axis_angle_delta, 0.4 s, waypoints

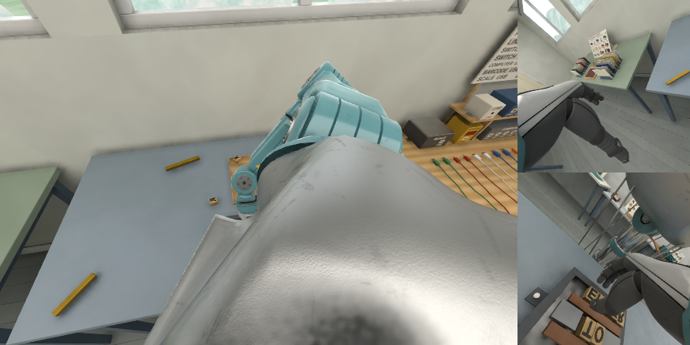R 132 -289 59, 0 0 -100, -49 87 0, 33, tips 15 23 125, 24 71 126, 7 71 126. L 407 309 380, 0 0 -100, -100 0 0, 96, tips 15 12 123, 21 -106 124, 4 -106 125. Base. Head -70 51. Camera 48 -72 686, 22 -60 -77, -94 -34 0

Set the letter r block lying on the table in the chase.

right position: 7.8 -4.2 2.4; rotation: 0.00 0.00 -1.00 27.0; gripper: 3.6; thumb: 0.0 -0.2 0.0; index: 0.0 0.2 0.0; middle: 0.0 0.0 0.0
